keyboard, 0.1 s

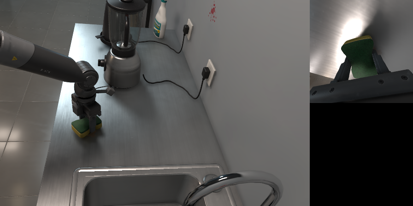R -155 731 675, 1 100 0, 71 0 -70, 52. Camera 751, 9 66 75, 99 -13 0

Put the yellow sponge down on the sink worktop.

> a9 w10 x1
